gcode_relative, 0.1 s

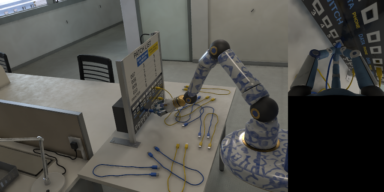R 655 -172 93, 88 -1 -47, 23 -87 44, 0, tips 0 -9 145, 4 2 143, -9 5 145. Base. Camera 64 1072 938, 41 -78 -47, -91 -41 -12

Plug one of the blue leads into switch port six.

G91 G1 X1.4 Y-0.2 Z0.0
